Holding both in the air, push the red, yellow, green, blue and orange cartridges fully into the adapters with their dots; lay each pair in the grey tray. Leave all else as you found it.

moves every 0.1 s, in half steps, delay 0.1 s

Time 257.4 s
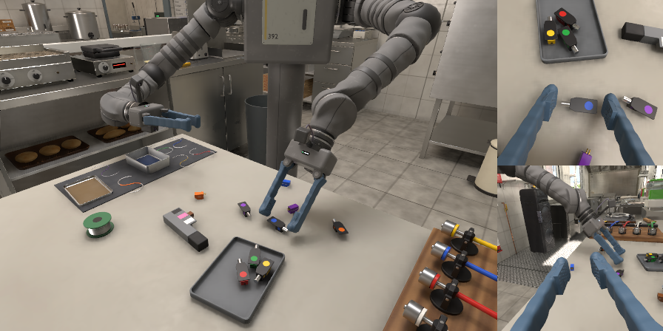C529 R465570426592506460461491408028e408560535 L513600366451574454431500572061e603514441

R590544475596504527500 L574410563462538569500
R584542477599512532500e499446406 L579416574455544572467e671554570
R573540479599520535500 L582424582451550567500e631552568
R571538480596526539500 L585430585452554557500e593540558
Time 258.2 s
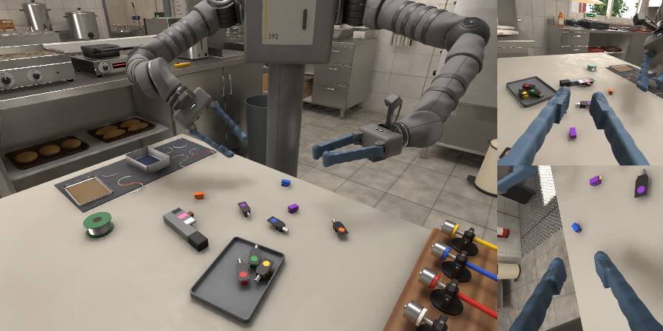C529 R493584418572569488435559452039e412543502 L538573388404508475476509597028e647523458

R570534479573554557500 L539480536488522508500
R573534479566558562500 L520492518
R578536476559560566500
R582536475551558567500
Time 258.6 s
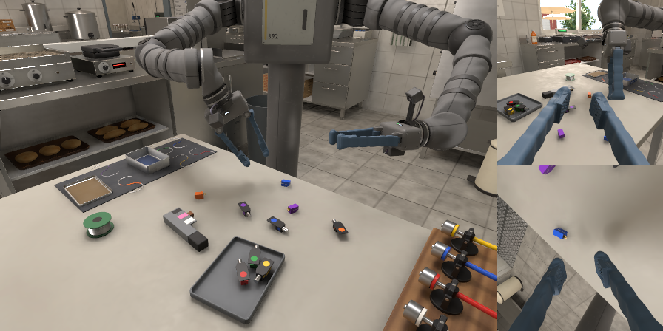C529 R506591415545589507411545501039e430534480 L547568396401500490490517598028e651525462

R581534477538550559500 L500500500
R570528479525540548500
R547518487513524530500
hold
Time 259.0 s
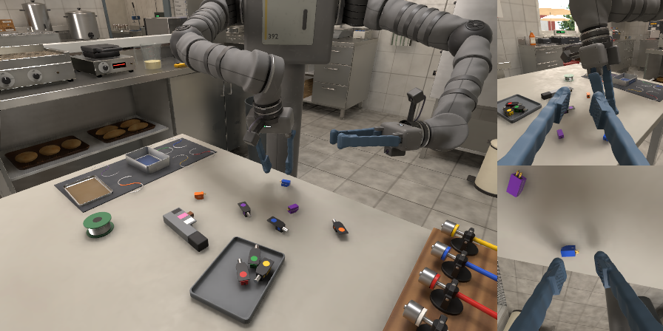C529 R519597411515596522407506537039e461525465 L547568396400500490491517598028e651525462

hold
hold
hold
hold
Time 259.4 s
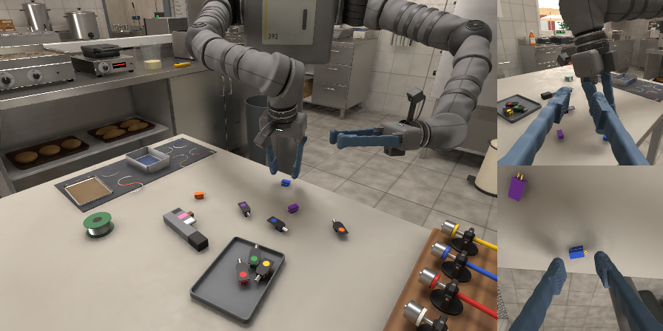C529 R522598410510597524409500541039e468524463 L547568396400500490491517598028e651525462

R501520502
R503538505
R504548507
R504540507500500500479
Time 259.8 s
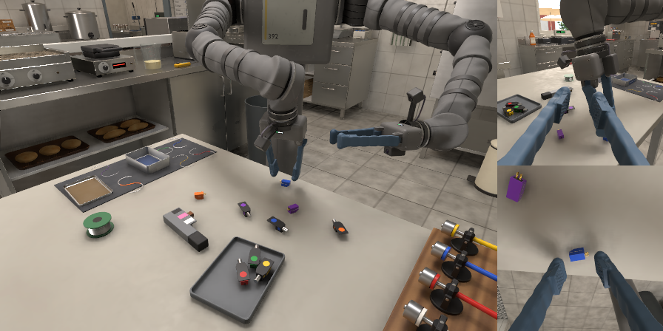C529 R522600410511597523409500541039e469526463 L547568396400500490490517598028e651525462

R502524503
R501512502
hold
hold
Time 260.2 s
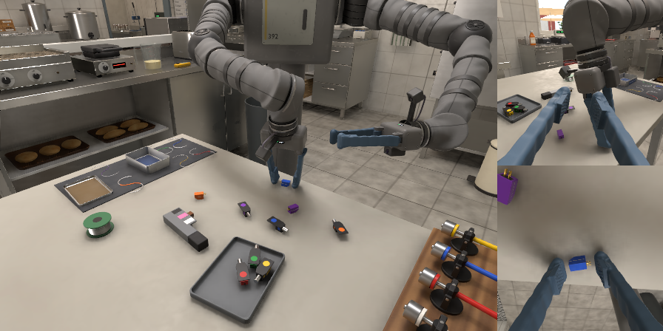C529 R523605411510597523409500541037e470529464 L547568396400500490490517598028e651525462

hold
R500496500
R499476498501498497500
R499448496500492490500 L498500501
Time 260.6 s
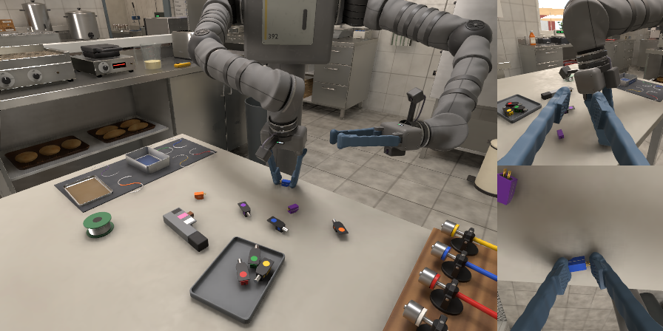C529 R523606411510597523409500541026e470529464 L547568396400500490490517598028e651525462

R499418491495478472500 L486500505
R499396484492464452500 L471500507
R495388479486454437500e425486510 L453500513
R495386475480450429500e432494514 L442500515
